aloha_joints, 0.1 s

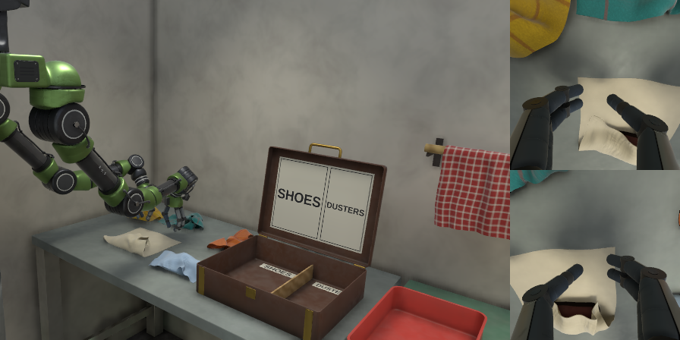R joints -7 34 64 39 -92 101, 663 -77 849, -1 -1 -100, 0 -100 1, 34, tips 0 -26 146, 12 25 147, -12 25 147. L joints -4 34 65 40 -94 99, 663 107 848, -2 0 -100, 0 -100 0, 34, tips 0 26 145, 12 -25 146, -12 -25 147. Torso joints 608. Base. Camera -603 -1374 1532, 80 56 -23, 58 -81 5
[-0.074, 0.590, 1.131, 0.696, -1.648, 1.736, 0.27, 0.000, 0.026, 0.145, 0.012, -0.025, 0.146, -0.012, -0.025, 0.147, -0.127, 0.597, 1.122, 0.687, -1.609, 1.771, 0.27, 0.000, -0.026, 0.146, 0.012, 0.025, 0.147, -0.012, 0.025, 0.147, 0.608, 0.000, 0.000, 0.000]

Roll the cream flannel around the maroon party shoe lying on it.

[-0.073, 0.593, 1.124, 0.696, -1.638, 1.726, 0.27, 0.000, 0.026, 0.145, 0.012, -0.025, 0.147, -0.012, -0.025, 0.146, -0.128, 0.599, 1.115, 0.682, -1.597, 1.762, 0.27, 0.000, -0.027, 0.146, 0.012, 0.026, 0.147, -0.012, 0.026, 0.147, 0.608, 0.000, 0.000, 0.000]
